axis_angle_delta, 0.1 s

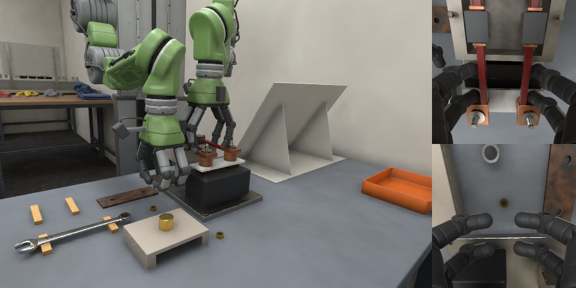R 458 -122 49, 0 0 -100, -98 -21 0, 21, tips 18 -19 130, 18 19 130, -18 18 130, -18 -19 130. L 418 -5 118, 0 0 -100, -21 98 0, 60, tips 18 38 147, 18 -38 146, -18 -38 146, -18 38 146. Base. Camera 948 -262 271, -86 45 -25, 46 89 5

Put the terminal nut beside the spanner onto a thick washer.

right position: 0.0 0.0 0.0; gripper: 2.1; thumb: 0.0 0.0 0.0; index: 0.0 0.1 0.0; middle: 0.0 0.0 0.0; ring: 0.0 0.0 0.0
left position: 0.0 0.0 0.0; gripper: 7.2; thumb: 0.0 0.6 0.0; index: 0.0 -0.6 0.0; middle: 0.0 -0.6 0.0; ring: 0.0 0.6 0.0
base: 0.0 0.0 0.0
